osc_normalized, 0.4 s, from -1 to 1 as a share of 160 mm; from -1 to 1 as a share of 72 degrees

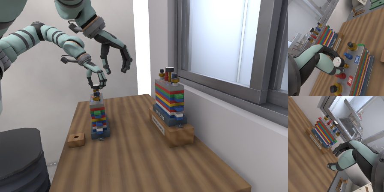R 427 -180 1112, 1 0 -100, 99 -12 1, 33, tips 13 16 105, 20 62 105, 6 62 106. L 442 97 1010, 0 0 -100, -67 74 0, 32, tips 12 -17 105, 21 -61 105, 6 -62 105. Base. Camera 221 -668 1180, 50 82 -28, 84 -53 -5

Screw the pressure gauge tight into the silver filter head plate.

[0.000, 0.004, 0.001, 0.000, 0.000, 0.000, 0.19, 0.000, 0.000, 0.000, 0.000, 0.000, 0.000, 0.000, 0.000, 0.000, -0.002, 0.004, -0.001, 0.004, 0.002, 0.531, -0.14, 0.008, 0.045, 0.000, -0.004, -0.052, 0.000, 0.000, -0.051, 0.001, 0.000, 0.000, 0.000]
